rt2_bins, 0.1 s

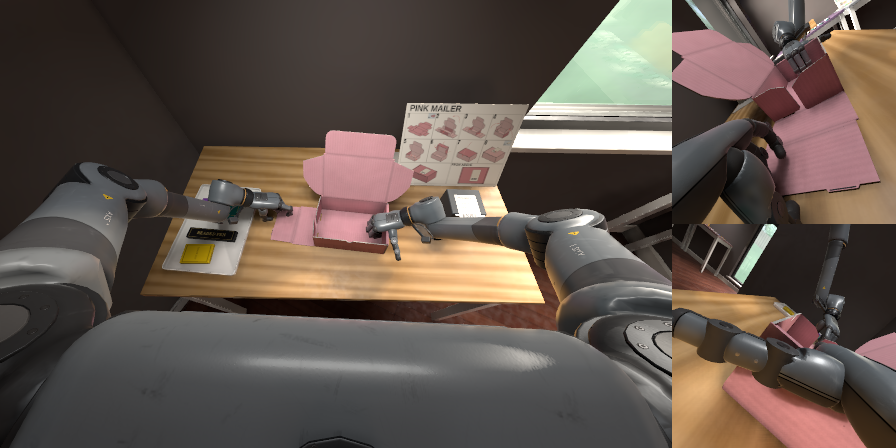R 473 -116 800, -2 30 -95, -5 95 30, 14, tips 123 3 44, 23 33 95, 6 35 93, -12 32 90. L 538 235 809, 1 -20 -98, -33 93 -19, 33, tips 17 -12 110, 27 -80 112, 6 -44 75, -13 -40 67. Base. Head 3 61. Camera 110 5 1542, 48 2 -88, 4 -100 0

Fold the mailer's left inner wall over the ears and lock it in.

0 128 128 128 128 128 128 222 128 128 128 128 128 128 128 128 128 128 128 128 128 129 128 128 128 128 168 128 128 128 128 128 128 128 128 128 128 128 128 128 128 128 128 128
